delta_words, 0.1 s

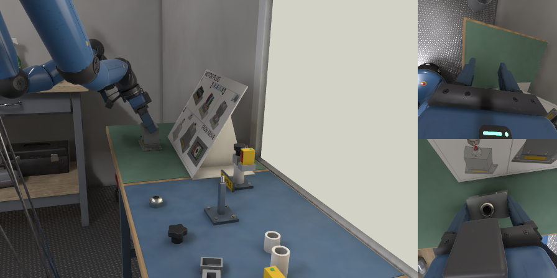R -199 335 1248, 42 90 14, 32 -1 -95, 84. L -356 282 1406, 23 90 37, 91 -34 25, 52. Base. Camera 410, 1 29 96, 100 -3 0

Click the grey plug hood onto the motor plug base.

R right 1 down 24 tipleft 1 close 10 L right 2 down 3 away 5 tipaway 0 B500500500
